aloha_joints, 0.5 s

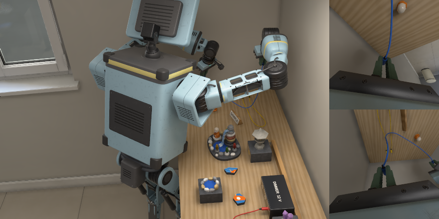R joints 120 50 -97 85 103 -74 -13, 584 -280 311, 25 27 -93, -74 68 0, 11. L joints 117 1 -114 77 97 -88 151, 502 40 181, 6 35 -94, -98 19 0, 11. Torso joints 480. Base. Camera -1081 -1039 1398, 60 53 -60, 60 -79 -10
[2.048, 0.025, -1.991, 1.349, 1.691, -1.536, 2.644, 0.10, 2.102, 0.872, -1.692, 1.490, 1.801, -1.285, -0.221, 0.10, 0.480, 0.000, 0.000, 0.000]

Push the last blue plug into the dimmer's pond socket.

[2.237, 0.061, -1.879, 1.360, 1.763, -1.686, 2.418, 0.00, 2.219, 0.958, -1.677, 1.909, 1.808, -1.289, 0.075, 0.00, 0.480, 0.000, 0.000, 0.000]
